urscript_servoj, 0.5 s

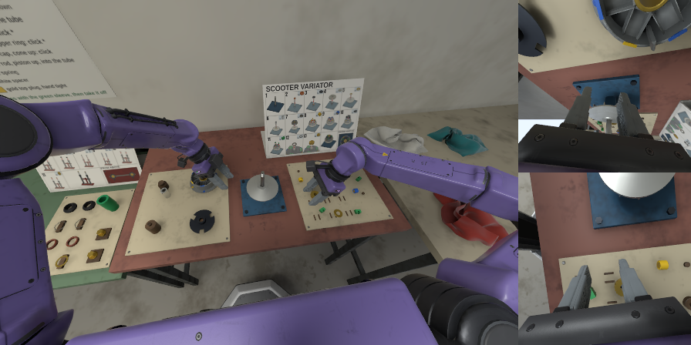R joints 113 77 56 125 83 75 -73, 405 -235 64, 0 36 -93, 100 4 1, 44. L joints 129 7 23 90 26 -60 -95, 498 51 83, -22 -46 -86, 90 -43 0, 40. Torso joints 702. Base. Head -9 53. Camera 124 -11 604, 60 -9 -80, -15 -99 0
servoj([1.9764, 1.3524, 0.9764, 2.1758, 1.4476, 1.3057, -1.2759]) # right
rq_move(136) # right
servoj([2.2527, 0.1239, 0.3964, 1.5638, 0.4512, -1.0444, -1.6613]) # left
rq_move(145) # left
set_torso([0.702])
set_base([0.000, 0.000, 0.0000])
set_head([-0.1498, 0.9189])

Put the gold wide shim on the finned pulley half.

servoj([2.0939, 1.5800, 0.8677, 2.3167, 0.9469, 1.7283, -1.8273]) # right
servoj([2.3138, 0.1830, 0.2798, 1.5571, 0.1051, -1.2028, -2.0724]) # left
set_torso([0.703])
set_base([0.000, 0.000, 0.0001])
